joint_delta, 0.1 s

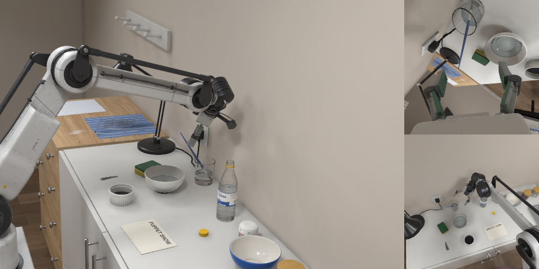R joints -8 35 106 37 86 44, 771 258 234, -2 61 -80, -61 -64 -47, 100. Torso joints 258. Camera -18 -1390 925, 41 84 -36, 91 -42 6

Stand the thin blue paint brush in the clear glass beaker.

R503492495501504468500
